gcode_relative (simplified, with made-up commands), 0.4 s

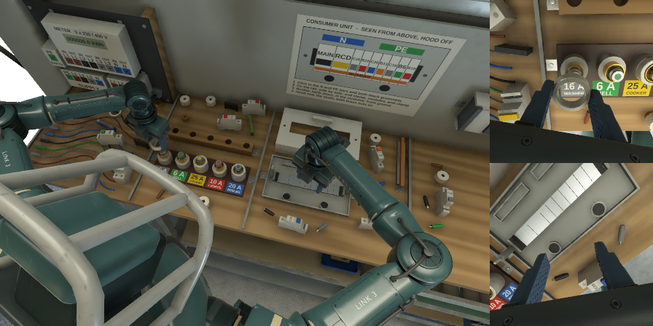R 509 -172 132, 6 -1 -100, -31 -95 0, 57. L 444 306 115, 0 0 -100, -4 -100 0, 44. Base. Camera 58 -196 943, 45 23 -86, 44 -90 -1

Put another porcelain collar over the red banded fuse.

T1 G91 G1 X5.9 Y-113.3 Z0.7 A-0.4 B-1.1 C-6.8 S56.8
T2 G91 G1 X2.8 Y-4.2 Z-16.1 A-0.5 B-0.1 C-0.6 S34.1
